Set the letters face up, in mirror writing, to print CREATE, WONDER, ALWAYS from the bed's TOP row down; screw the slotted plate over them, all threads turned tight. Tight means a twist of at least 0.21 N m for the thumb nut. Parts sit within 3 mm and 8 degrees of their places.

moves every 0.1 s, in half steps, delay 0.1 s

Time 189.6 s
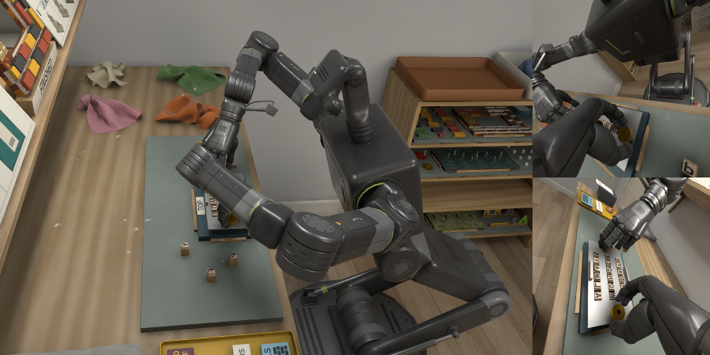C535 R492704539500600500466500406034t515522624i524572625m506571625r490541565l478540558e511661639 L500704493501600499455500411034t515478624i524429626m506429625r490459564l479461559e539654418

R502498500500386500500r500500501l500499501 L502498500502382502500r500501501
R502500500500390500500 L502496500502390502500e579438490
R502498500498396500500 L502496500502398500500
R502498502498406500500 L502496500502410500500e558404541
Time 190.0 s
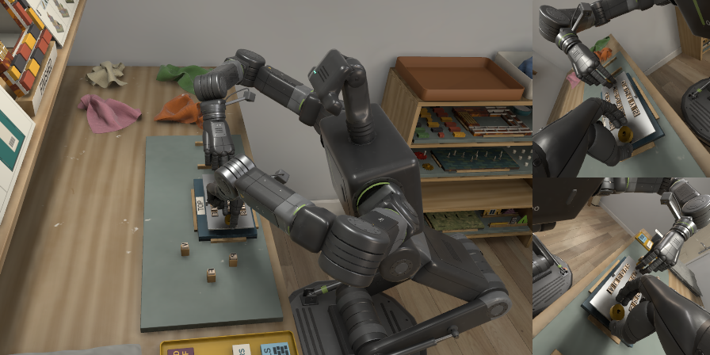C535 R492704539500600501539501408034t515522624i524572625m506571625r490540566l478539559e502672632 L500704493500600499534499406034t515478624i524429626m506429625r490460566l479461559e556646412

R502498502500414502500 L504496503500422500500e544410552
R502498500500420502500e467500433 L504496503500430500500e523440541
R502500500502420500500e469492432 L504500501500432500500e500474524
R500498498502414500500 L500498500500428500500e488482524
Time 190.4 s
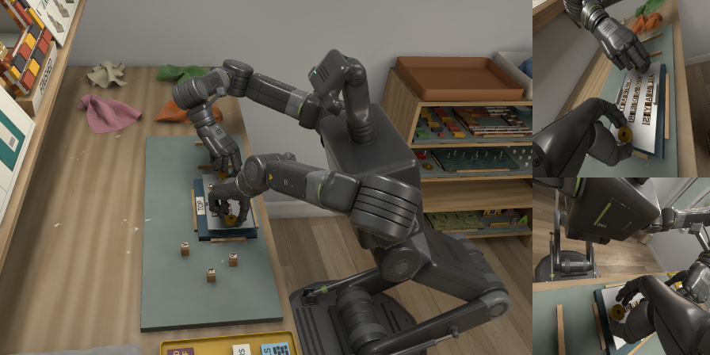C535 R493704540500600500585500448034t515522624i524572625m506571625r490540566l478539559e494675619 L500704493501600500579499438034t515478624i524429626m506429625r490460566l479461559e565630420

R500498498502408500500e473492422 L500498500500422500500e474484530
R500498500500398502500e481470422 L500498502500412500500e453492534
R500498502500390502500e498422429 L500498502500406502500e433504537
R502498500500400500500e513398439 L502498502500418502500e427514534
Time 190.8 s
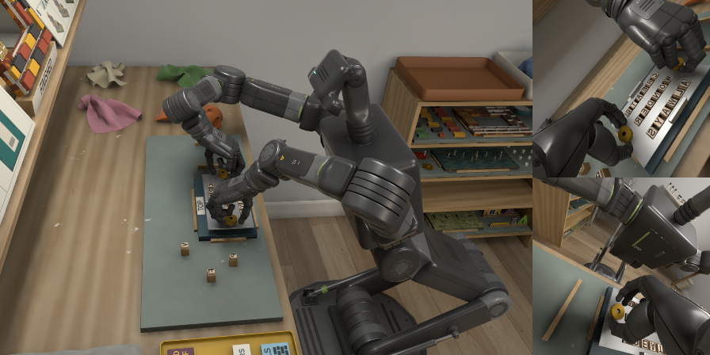C535 R492704539500600500600500509034t515522624i524572625m506571625r490540566l478539559e490672604 L500704493501600500599499487034t515478624i524429626m506429625r490460566l479461559e561627425

R502500500500420500500e521406451 L502500500500440500500e439518526
R502500500500452500500e515444470 L502500500500466500500
Le481508507
R502498502500496500500 L502498502500496500500
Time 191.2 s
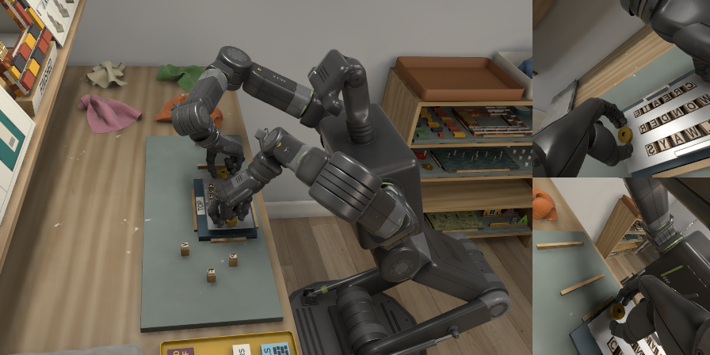C535 R492704539500600500579500561034t515522624i524572625m506571625r490540566l478539559e493654594 L500704493500600500595500531034t515478624i524429626m506429625r490460566l479461559e549629430

hold
hold
hold
R504500501t500501500i500498500m500499500e502494500 L504500501500502500500t500499500i500504499m500501500
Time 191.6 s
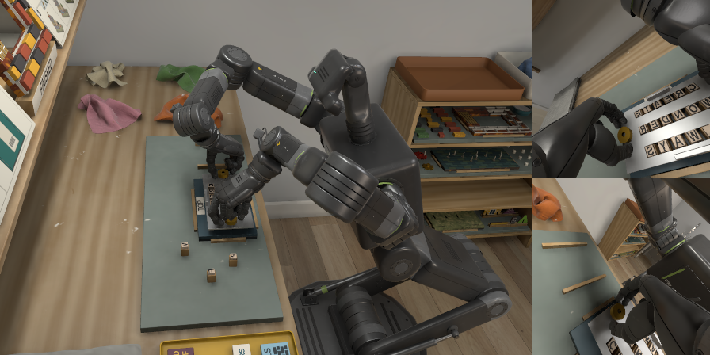C535 R492704540500600500578500563034t515522624i524572625m506571625r490540566l478539559e493654594 L500704493500600500595500533034t515478624i524429626m506429625r490460566l479461559e548630430

R502502500500502500500t500504500i500495500m500496500e505488497 L504502501t500495500i500507499m500505500e492516490
Ri500495500e507486497 L504502501500502500500i500506500e486522487
R502498500500502500500t500504500i500495500m500496500 L502500500500502500500t500496500i500504500m500505500e486522487
R502498500500502500500t500504500i500495500m500496500 Lt500496500i500499500m500505500e490516490
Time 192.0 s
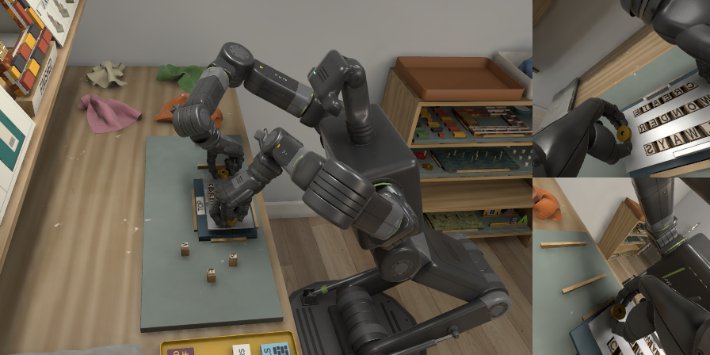C535 R492704539500600500579500562027t515525624i524567625m506568625r490540566l478539559e494652594 L500704493500600500595500532025t515474624i524434626m506433625r490460566l479461559e547632429

R504500503500506500500i500495500m500496500e502496500 L502498500500504500500t500501500m500505500e490520488
R502498500500524500500t500499500i500499500m500496500e505494509 L502498500500516500500t500495499i499504499m500502499e492532474
R502498500500548500500t500505499i499496499m500498499 L502498500500534500500t501483495i498510498m500507497r500499498l500499498
R502500500500580500500t502519495i498491497m500493497r500500498l501501498 L504500503500562500500t502480494i498511497m500508496r500500497l501500497
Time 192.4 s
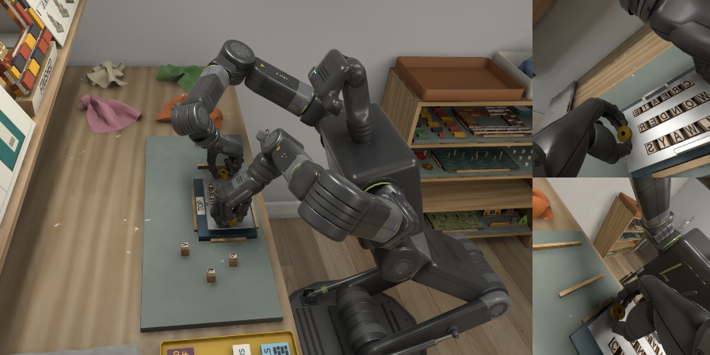C535 R492704539500600500585500553025t515525625i524565626m506565626r490540566l478539559e494651594 L500704493500600500597500524023t515473624i524434625m506435625r490460566l479461559e546636426

R502500500500604502500t503531489i498485495m499487494r500500497 L504500503500584500500t502479493i498511497m499509496
R502498500500616502500t504530489i498484495l501501497e522502585 L502498502500596500500t502478492i499513496m499511495r500500497l501500497e541566426
R504498501498618500500t503522493i498488496m500490496r500500497e524516594 L502498500500598500500t503475491i498514496m499512495r500500497
R504498501498614500500r500500497l500500498 L502498500500596500500t503473490i498515495m500512495l500500498
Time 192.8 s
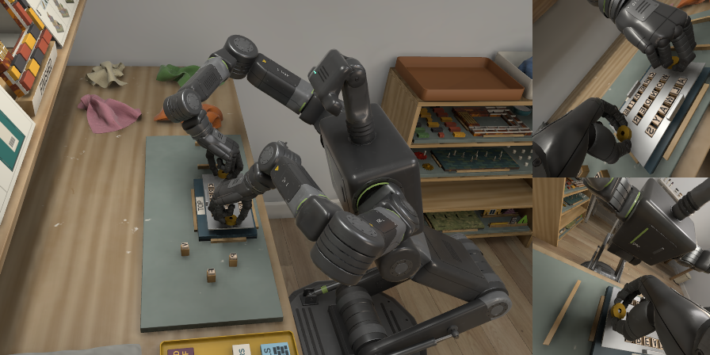C535 R492705539499600501599501484020t515528624i524563625m505564625r490540563l479540557e497652607 L500705493501600500595499467021t515471624i524435625m505436625r490460562l479461556e552647413

R502498500498610500500l500500498 L502498502500594500500t503470488i497517494m500514494r500500497l500500498
R502498500500606500500t503523492r500500497l500500498 L502498502502594502500l500500498e479580478
R502498500500604500500l500501498 L502498500502598502500r500499497l500499498e457602492
R502498500500600502500t503525491m499490496r500501497l500501498 L502498500500600500500t504469487l500499498
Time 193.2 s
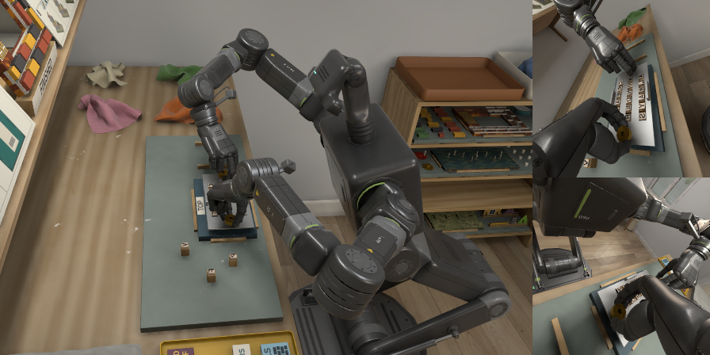C535 R492705539500600501560500420021t515528624i524563625m507564625r490540560l479540554e504653625 L500705493500600500555500417020t514471624i524436625m505437624r490460559l479461553e553660406

R502498500500604502500t504528490i498487496m499488495r500501497l500501498e563460548 L502498500498606500500
R502498500498604502500t503523492i498489496m499490496l500501498 L504498501500608502500r499499499l500499499
R502498498498600500500r500501498l500501498e566422504 L504498501500610500500
R502498498498594500500t504527490i498486495m500488495 L504498501500610500500
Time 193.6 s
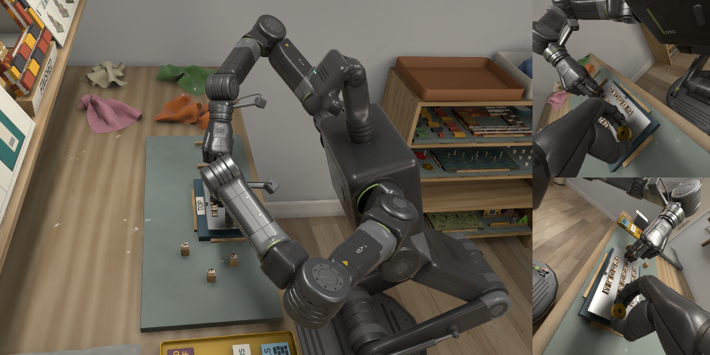C535 R492705539500600500493500400020t515528624i524563625m506564625r490541557l478542552e516646635 L500705493500600500486500401020t515471624i524435625m505437625r490459557l478459552e542673410

R502498498500582500500t503523492i498489496m500490496r499501499e550422470 L504498501500606500500r500499499l500499499
R504498501500574500500r499501499e522458478 L504498501500602500500e437496568
R502498500500570500500t504526491i498488496m499488495e500482480 L504498501498598502500
R502498500500574500500t505529489i498486495m499487494e489484472 L504498501498598502500e449488570
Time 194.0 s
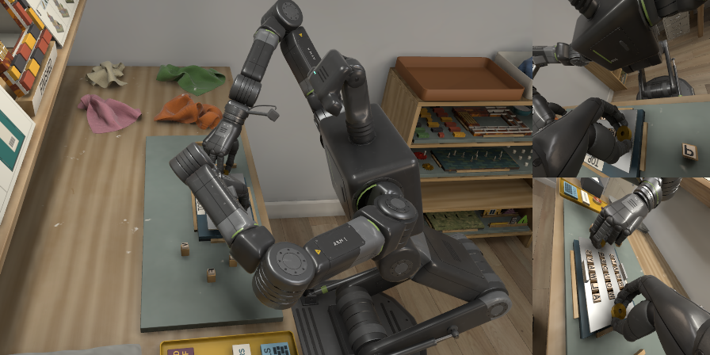C535 R492705539500600500442500419021t514528624i524563625m506565625r490542556l478542551e527631632 L500705493501600501424501435020t515471624i524436625m505437625r490458556l478458551e528676422

R500498498500582500500t505531487i498484494m500485493r500501500e477488459 L504498501498600502500e458472568
R500498498500596500500t505528489i497485495m500486494e457492442 L504498501498604502500e474430567
R500498498500604500500t503522493i498489497m500490496e440500424 L504498501498608502500e492388568
R500496498500596502500t504525491i497487496m499488495e436508424 L502498498498594502500e505386564
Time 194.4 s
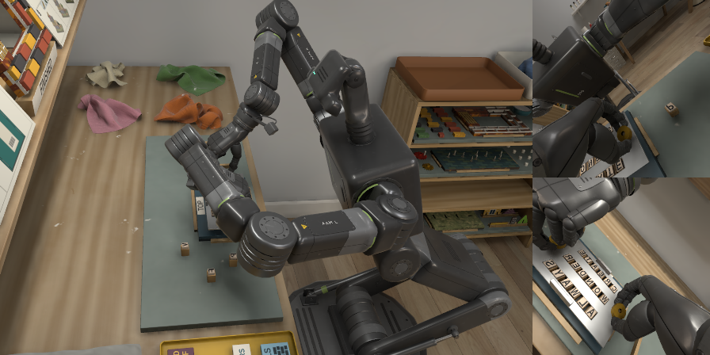C535 R492705539500600500406501466020t515529624i524563625m506564625r490543556l478542551e523629624 L500705493500600501400500500020t516471624i524435625m505437624r490458556l478458551e520669435

R502496500500574502500t504528489i498485495m500487494e442518437 L502498498498572500500e509414550
R502498500500544500500t504532487i497484494m500485494 L502498498498544500500
Rt504528489i498485494m500487494
Rt503522493i498489496m499490496
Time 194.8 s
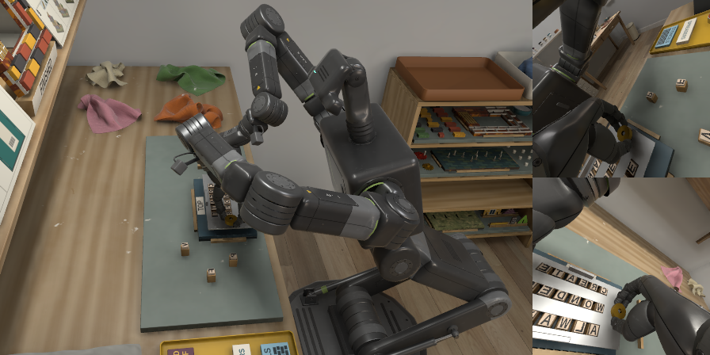C535 R492705539500600500400500509020t515529624i524563625m507564625r490543556l478542551e513630612 L500705493501600500409501542020t516471624i524435625m505437624r490458556l478458551e521652445

Lt501469487m500512494r500499500
hold
R502496498500502500500t502511497i499494498m500495498e492508499 L502498498500500502500t500484495i499509497m500506497
Rt500501500i501500500m501500500e488514500 Lt501500500i500501500m500501500r500501500
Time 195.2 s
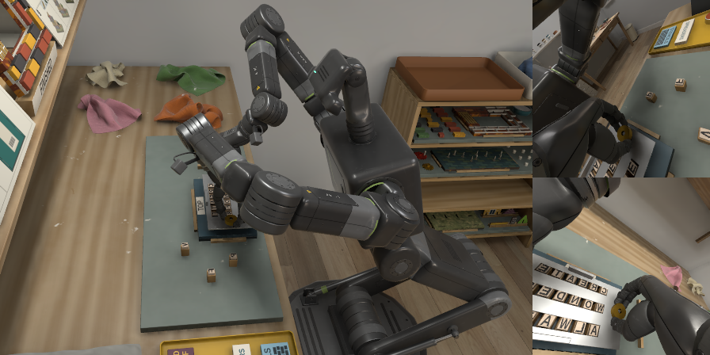C535 R492705539500600500400500509021t515528624i524563625m506564625r490543556l478542551e513630612 L500705493501600500410501543020t516471624i524435625m505437624r490457556l478458551e521652445

R502496498500502500500t500499500i500501500m501501500 L502496498500502502500t500501500i500499500m500499500e504492501
R502496500500502500500t500499500i500501500m500501500e487516502 Lt500501500i500498500m500499500e503490505
R502496498t500499500i499502500m500502500e486518502 L502496498500502502500t500501500i500498500m500498500
R500496500500502500500t500498500i500502500m500502500e483522503 L502496498t500502500i500498500m500498500
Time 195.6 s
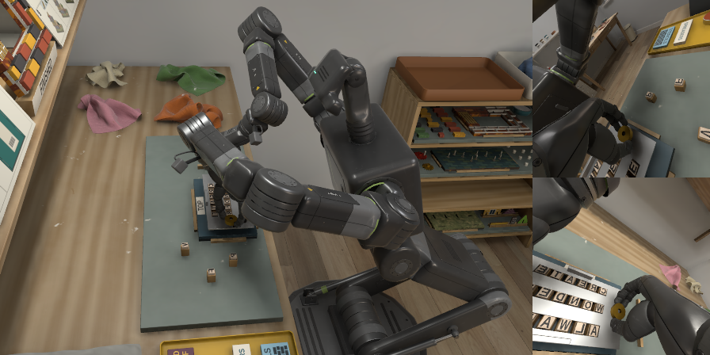C535 R492704539500600500401500510025t515526624i525565625m507567625r490543556l478542551e511632612 L501704493500600500410500544025t516474624i524433625m505435625r490458556l478458551e521651445

R500494498500486500500t500495500i500506500m500505500r500498504l500498503e485528518 L502492498500486502500t500505500i500495500m500494500r500500503l500501503
R502494498500460500500t500496500i500505500m500504500r500499503l500499503 L502492498500460500500t499504500i500497500r500501504
R504496501500430500500t500498500r500498507l501498506 L502496500500430500500t499502500m501496500r500503505l501502506e514494476
R504498503500406500500i499501500r500500504l500500504 L502498500500406500500r500501506l500501503
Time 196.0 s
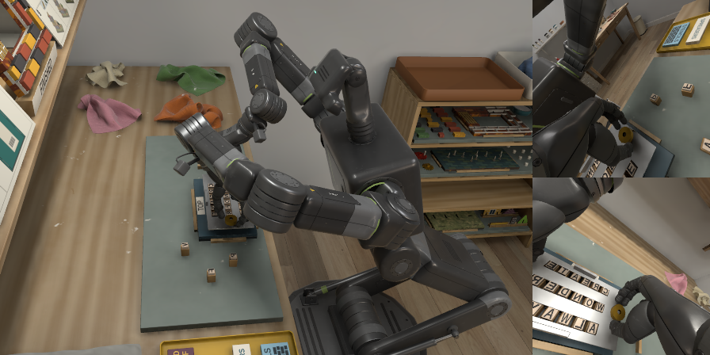C535 R492704539500600500400500493034t515522624i524571625m507571625r490542559l478541553e508638616 L501704493500600500404500528033t516478624i524429625m505430625r490459559l478459553e522650444

R504498501500394500500r500500504 L500496500500390500500e536492443
R502496500500396500500r500500502l500500502 L502498498500386500500r500499503l500500502
R502496498498402500500r500500502 L502498498500382500500r500500502e546530413
R502496498498412500500 L502498498500382500500r500500502e550552403
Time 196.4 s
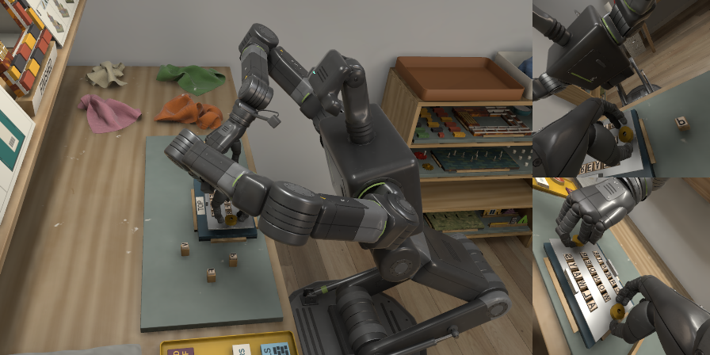C535 R492704539500600501429501430034t515522624i524571625m507572625r490541564l478540558e511652634 L500704494500600499411499454034t515478624i524429625m506429625r490460564l478460557e529649434

R502498498500414500500r500500502l501500501 L503498496502382500500i500499500l501500502
R502498500500408502500r500499501e483558507 L502498498502380500500
R502498500500400500500r500499501e462570485 L502498498500380500500
R502500502500390500500l500499501 L502498500500380502500l500501501
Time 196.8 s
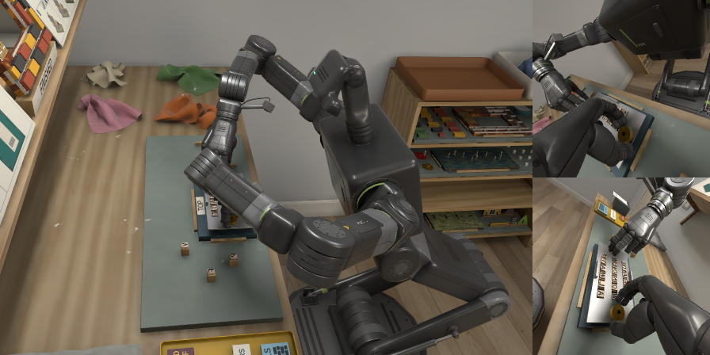C535 R493703539500600500483500401034t515522624i524571625m507572625r490541565l479540559e511663639 L500704493501600500475500403034t515478624i524428625m506429625r490460566l479460559e541654416

R502500500500388500500 L502498500500388502500
R502500500498394500500 L504498501502398502500e571436500
R500498500500402500500 L502496500502406500500
R500498500500410500500 L502496500500416500500
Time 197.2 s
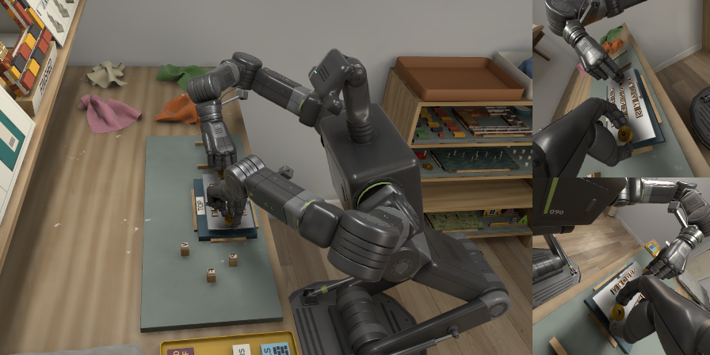C535 R493704539501600500554500416034t515522624i524571625m507572625r490540566l478539560e501673631 L500704493500600500548500412034t515478624i524428625m506429625r490460566l479461560e557644412

R502496500500416502500e463504431 L504496503500424500500e536420551
R502498500500420502500e471492436 L504498503500430500500e515448539
R502498500500416500500e474486430 L504498501500428500500e495474528
R500498500502410500500 L500498500500424500500e479486525
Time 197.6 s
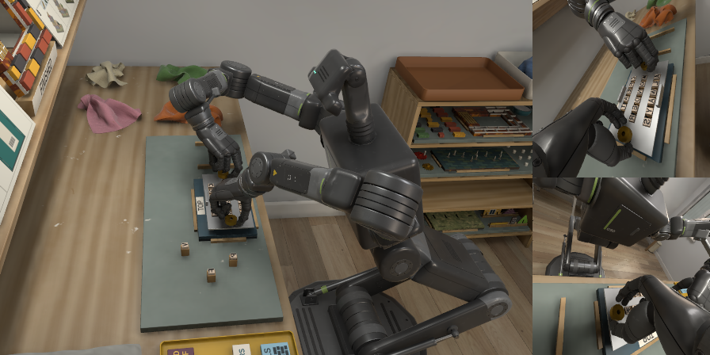C535 R493704540500600500591500460034t515522624i524571625m507572625r490540566l478539560e494674617 L501704493500600500585500448034t515478624i524428625m506429625r490460566l479461560e565629420

R500498500502402500500e477484421 L500498500500418500500e462490530
R500500500500394502500e489452425 L500498502500410500500e441500534
R502498500500394502500e506408432 L500496502500412502500e428508538
R502500500500410500500e518400444 L502500502500428502500e429516532
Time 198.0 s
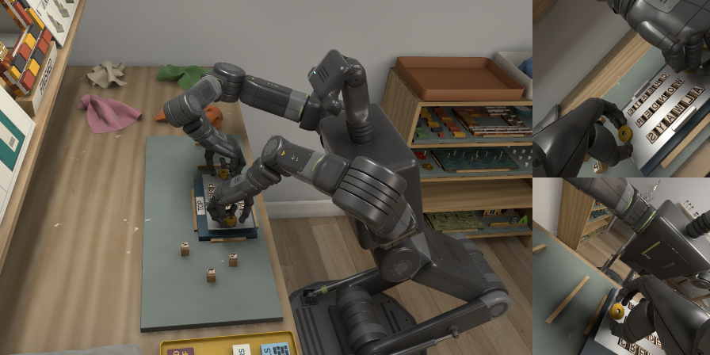C535 R492704539500600500596500528034t515522624i524571625m507572625r490540566l478539560e490670602 L500704493500600500600500503034t515478624i524428625m506429625r490460566l479461560e559627425

R502500502500436500500e519422461 L502502500500452500500e447518523
R502500500500466500500 L502502500500476500500
R502500500
hold
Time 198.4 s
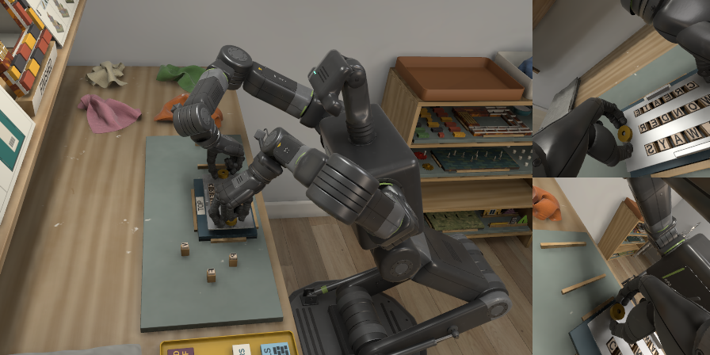C535 R492704539500600500578500563034t515522624i524571625m507572625r490540566l478539560e493654594 L500704493500600500595500532034t515478624i524428625m506429625r490460566l479461560e548630430

hold
R502500502t500502500i500499500m500499500e502494498 Lt500499500i500502500m500501500e491510494
R502500502500502500500t500505500i500495500m500495500e502490498 L502502500t500496500i500505500m500504500
R502500502t500505500e507484497 L502502500500502500500e486520489
R502500500500502500500t500505500i500495500m500495500e505486497 Lt500496500i500505500m500504500e488522490
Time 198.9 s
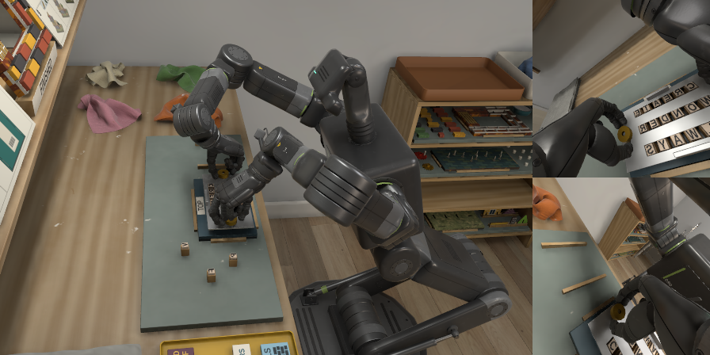C535 R492704540500600500578500562031t515524624i524570625m507570625r490540566l478539560e493653594 L500704493500600500595500532031t515477624i524430625m506430625r490460566l479461560e548631429

R502498500500502500500t500499500i500495500m500495500e504490499 L502498502500502500500t500496500i500505500m500504500
R502498500500506500500t500499500i500495500m500495500 L502500500500504500500i500505500m500504500e490520488
R502498502500524500500t501506498i500498499m500498499 L502498502500516500500t500496499i499503499m500502499e491534472
R502500500500550500500t502520494i499492497m499492496r500500498l501500498 L504498501500532500500t501483495i498508497m500507497r500500498l500499498
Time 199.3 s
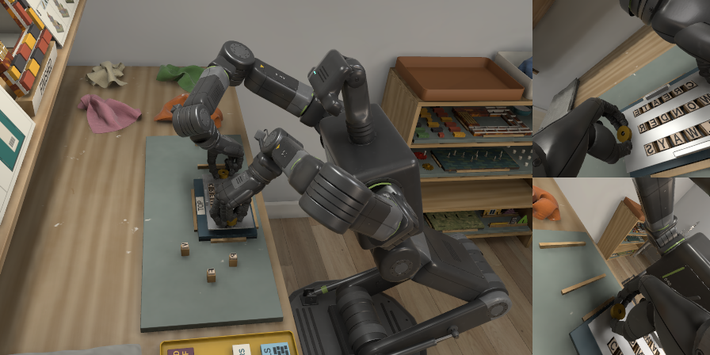C535 R492704540500600500580500561025t515525625i524565626m507565626r490540566l478539560e494651594 L500705493500600500595500530024t515474624i524435626m506434625r490460566l479461560e546634428

R502498500500580502500t503531489i498487495m499487494r500500497 L504498501500560500500t503472490i497514495m499513494r500500497l501500497
R504498501500604502500t503532488i498485495m499484493l501501497 L504498501500586500500t503469487i498516494m499515493l501499497
R504498501498616500500r500500497e522502583 L502498500502598500500t503469487i498517494m499516493r500500497l501499497e543568426
R504498501498618500500t503531488i497485495m499484493r500500497l501500497e524514592 L502498500502600500500t502470488r500500497
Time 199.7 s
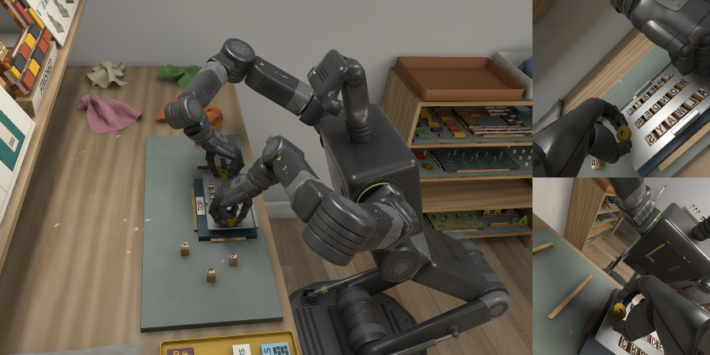C535 R492705540499600501599501515020t515529624i524563625m506565625r490540563l479539557e495652603 L500705493500600500600500493020t516471624i524436625m505435625r490460564l479461557e549644416

R504498501500614500500t503532487l500500498 L502496502500596500500l500500498
R502498500498612500500i497486495r500500497l500500498 L502496502500594502500r500500497l500500498e503564470
R502498500498606500500l500500498 L502496502500594502500e479580478
R502498498500602502500 L502498500500598500500i497515495r500499497l500499498e457598492
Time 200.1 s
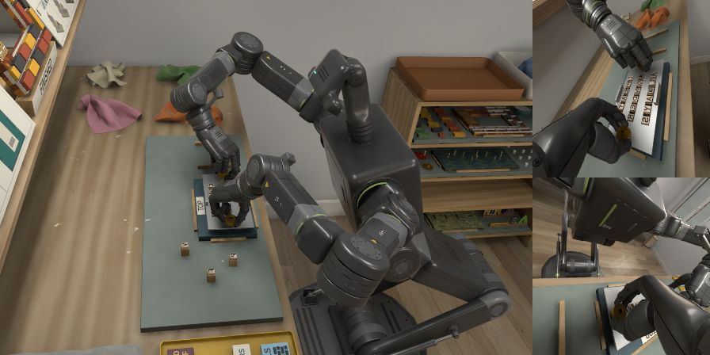C535 R493705540500600501580500439020t515529624i523562625m506564625r490540560l479540555e502653621 L501705493501600500574499433019t515471624i525437625m505435624r490460561l479460555e554656407

R500498498500600500500r500501497l500501498 L502498500500602500500
R500498500500604500500 L502498500500606500500
R500498500498606502500 L502498502500608500500r499499498l500499498
R500498500498602502500e568424508 L502498502500610500500
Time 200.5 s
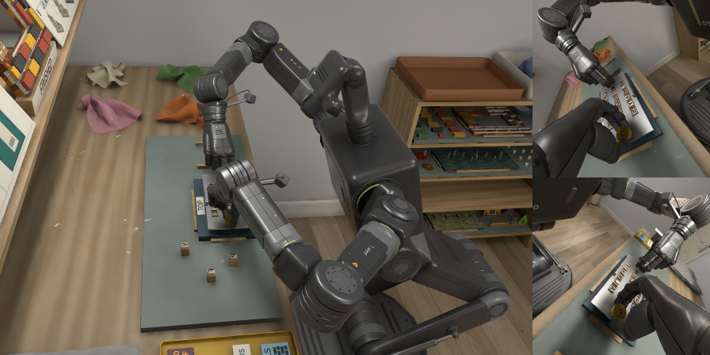C535 R493705540500600501521501402020t515529624i524562625m506565625r490541557l478540552e513649634 L500705493500600500514500401019t515471624i525437625m505435624r490459558l479459553e545672408

R500498500498594500500r500501499l500501499 L504498503500610500500
R502498500500582500500e550420468 L504498503500606500500m501515494r500499499e429508567
R502498500502574500500e523454474 L504498503500604500500e437494570
R502498500500570500500r499502499e502478478 L504498503498600502500
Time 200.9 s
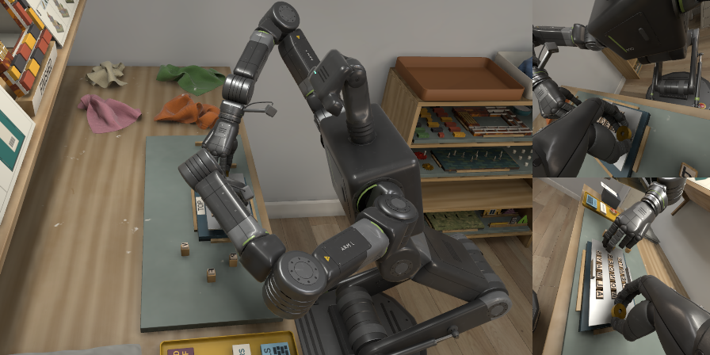C535 R493705539500600500457500410020t515529624i524562625m506565625r490542556l478541551e526633633 L500705493500600501443501418019t516471624i524437625m505436624r490458556l478458551e531676419

R500498502500574500500e491484472 L504498503498598502500
R500498502500582500500e478488462 L504498501498600502500t501469487r500499500e458472568
R500498502500596500500e457492444 L504498501498606502500e474428567
R500498502500604502500e442498427 L504498501498606502500e492386568
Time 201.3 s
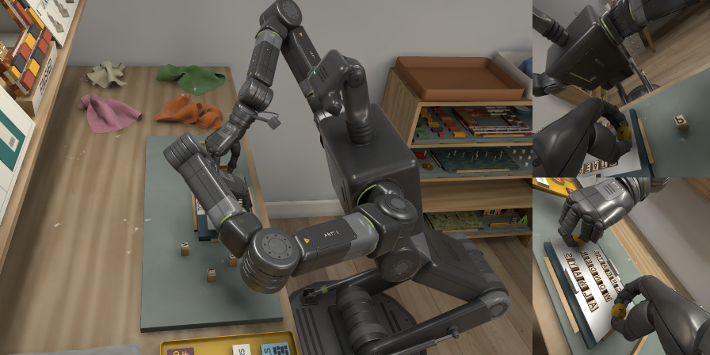C535 R493705539501600500418501442020t515529624i524563625m506565625r490543556l478542551e525629627 L500705493500600501404501472019t516471624i524437625m506436625r490458556l478458551e521673432

R500498502500594502500e438508426 L504498501498594502500e503388563
R502498502500574500500e444520439 L504498501498574502500e507414552
R502498502500544500500 L504496501496544501500
hold
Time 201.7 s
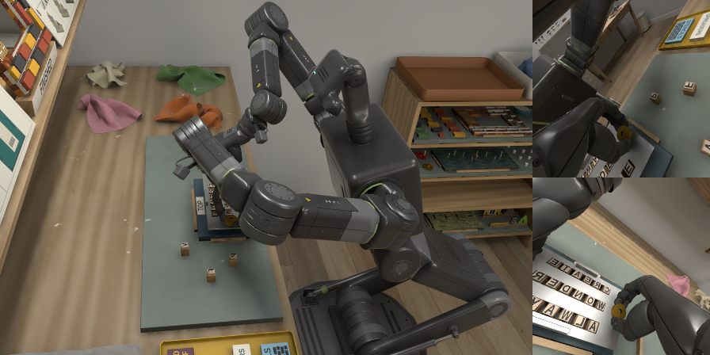C535 R492705539500600500400500501020t515529624i524563625m506565625r490543556l478542551e514630614 L500705493500600501406500535020t516471624i525437625m506436625r490457556l478458551e521654443

hold
hold
L502498500500500500500
hold
Rt501531487
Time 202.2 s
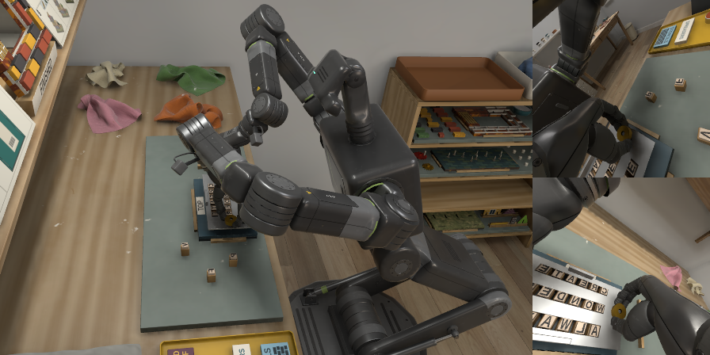C535 R492705539499600500400499509020t515529624i524563625m506565625r490543556l478542551e513630612 L500705493501600501409500542020t516471624i525437625m506436625r490457556l478458551e521652445

hold
Rt500520494i499491497m500490496 Lt499481493i498509497m500509496
R502496502500502498500t500503499i500498499m500498499e491510503 L504496501t500497499i500502499m500502499
Rt500499500i500501500m500501500e487516504 L504496501497502504500t500501500i500499500m500499500e503490505
Rt500499500i499501500m500501500e485518503 Lt500501500i500498500m500498500
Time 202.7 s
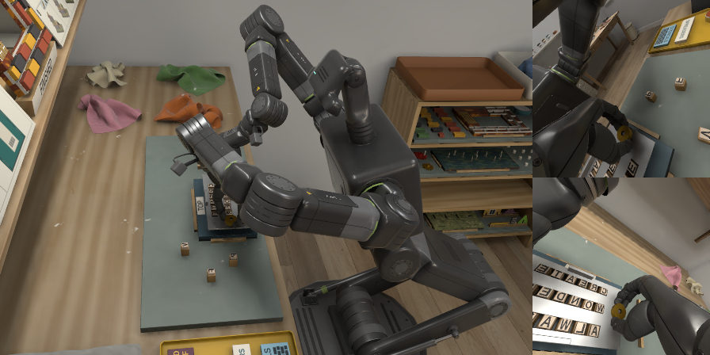C535 R492705539500600500400500510022t515528624i524563625m507566625r490543556l478542551e512631612 L500705493501600501410500543022t517473624i525436625m506435625r490457556l478458551e521652444

R502496502500502500500t500499500i499502500m500502500e487516504 L504494501498502502500t500501500i500498500m500498500
R502494500t500498500i500502500m500502500e487516502 L502494498498502502500t500502500i500498500m500498500
R502494500500492500500t500493500i500507500m500507500r500498502l500499502e485526514 L502494498498492502500t499506500i499493500m500493500r500501502l500501502e502494500
R502492498500464500500i500508500m500505500r500499504l501498503e490538543 L502492498500466502500t498507500m500495500r500503504l500501503
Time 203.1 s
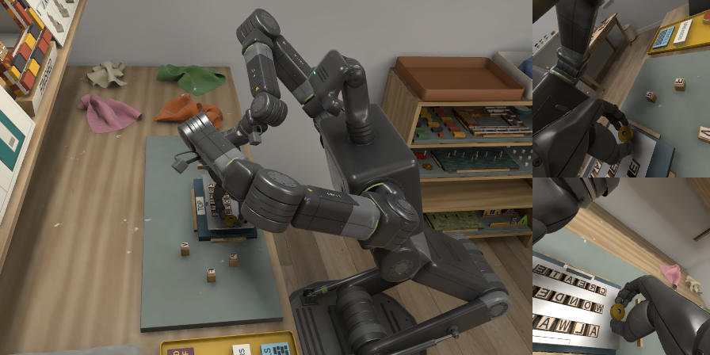C535 R492704540500600500401500511027t515525624i524566625m507568625r490543556l478542551e510634612 L501704494500600500410500544027t517475624i525433625m506432625r490457556l478458551e521651445

R504494501500434500500t500496500i500506500r500498507l501498506e499552573 L502494498500434500500t499504500m500496500r500502507l501502506
R504496501500408500500i500502500l501499503 L500496498500408500500t499501500r500500504l500501504
R502498500498396500500t500501500r500499503l500500502 L500496498500392500500r500500503l500500503e532496445
R502500500498394500500r500500502l500500502 L502498498500384500500r500500502l500500502
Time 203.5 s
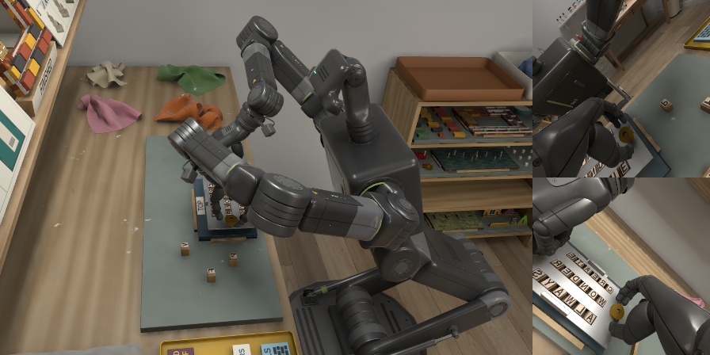C535 R493704540500600501407501462038t515520624i524573625m507572625r490541562l479540556e510643625 L500703493500600500400500496037t515480624i524427625m506427625r490459562l478460556e524650440

R502496498498400500500r500500502 L502498500500382500500e544534412
R502498498500408500500e509554540 L502500498502380500500r500500502e546552402
R500498498500414500500r500500502l501500502 L503500496502380500500r500500502l500500501
R502496498500410502500e481554507 L502494498500380502500
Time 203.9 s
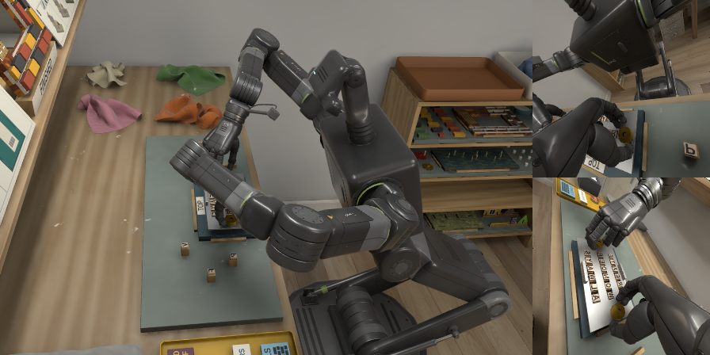C535 R492704540501600501451501413037t515521624i524573625m507572625r490541564l478539558e512657638 L500704494500600499435500424037t515480624i524427625m506427625r490459564l478460558e533655424

R504498501500404502500e465568490 L504494501500384502500
R502500502500394500500r500499501 L502498500500384500500l501500501
R500500500500388500500 L502500500502386500500e582454474
R502498498498394500500 L502498500502396502500l501501501
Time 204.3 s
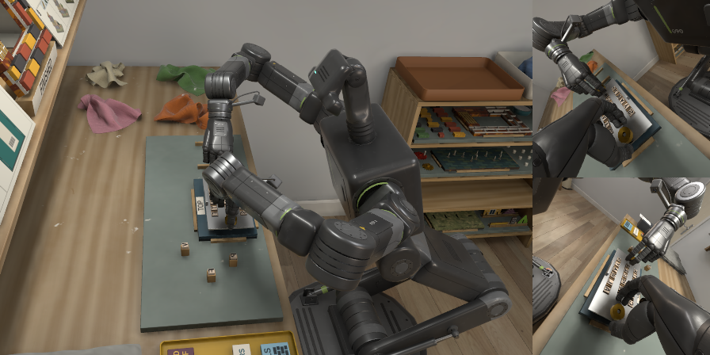C535 R493704540500600501517501401037t515521624i524573625m507572625r490540566l479539559e507668637 L500704493501600499511499401037t515480624i524427625m506427625r490459566l478460559e549651412

R502498500500404500500 L502496500502406502500e564422517
R502496502500408500500 L504496501500412500500
R502498500500412500500 L504496501500422500500e540414552
R502500500500416500500e466502429 L502498500500428500500e517446540
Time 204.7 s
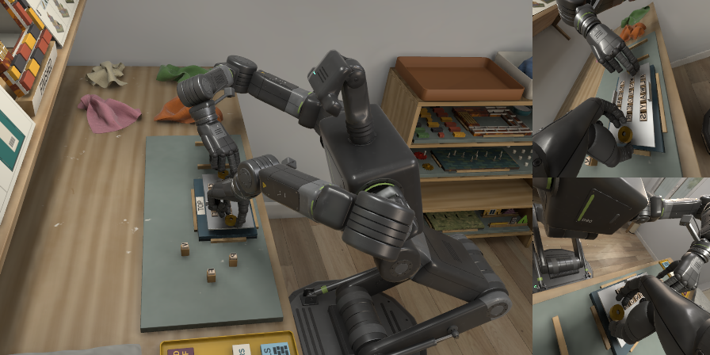C535 R493703540500600500575500434037t515521624i524573625m507572625r490540566l479539559e497673625 L501704493500600500569499427037t515480624i524427625m506427625r490459566l479461560e563636415

R500500500500416502500 L502498502500428500500e499470528
R500498500502414502500e472494426 L500498500500426500500e481484525
R500498500502410500500e477486425 L500498500500422500500e467492527
R502496500502400500500e489450425 L500496500500416500500e448498531
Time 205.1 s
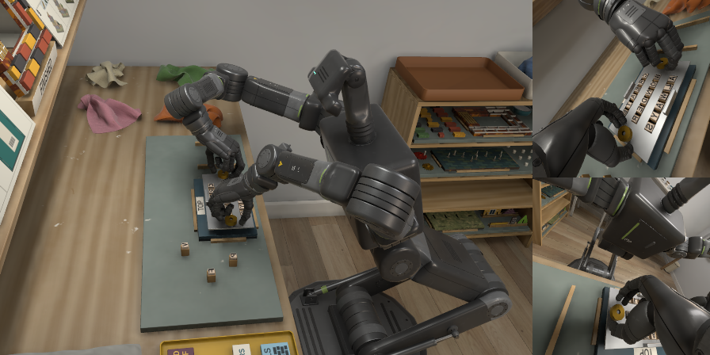C535 R492704540500600500599500488037t515521624i524573625m507572625r490540566l479539559e491674611 L500704493500600500595499470037t515480624i524427625m506427625r490459566l479461560e564628422

R502498500500390500500e502414429 L502498502500412500500e432504539
R502498500500398500500e517396438 L502498502500424502500e434506539
R502502500500420500500e521416453 L504502503500444502500e448508531
R502502502500452500500e515450472 L502502500500468500500
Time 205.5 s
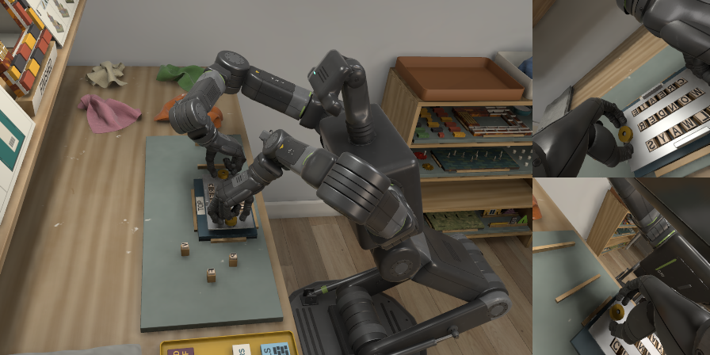C535 R492704540500600500584500555037t515521624i524573625m507572625r490540566l479539559e491659597 L500704493500600500597500524037t515480624i524427625m506427625r490459566l479461560e553628428

hold
R500498500500496500500
hold
R502498500
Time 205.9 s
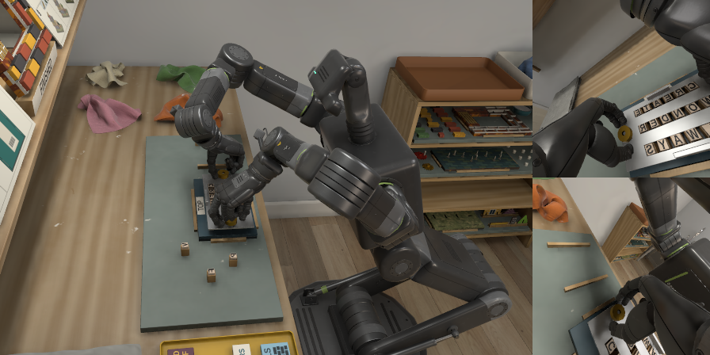C535 R492704540500600500574499567037t515521624i524573625m507572625r490540566l479539559e493653593 L500704493500600500594500533037t515480624i524427625m506427625r490459566l479461560e549628431

Rt500504500i500496500m500495500 L502498502500502500500t500496500i500504500m500504500
R502500500t500505500i500495500e502494498 L502500502500506500500t500495500i500505500m500505500e492516488
R502502500i500495500m500495500e505488497 L502502502500508500500e487524483
Rt500504500i500495500m500495500e507484497 Lt500496500i499505500m500505500e487524483
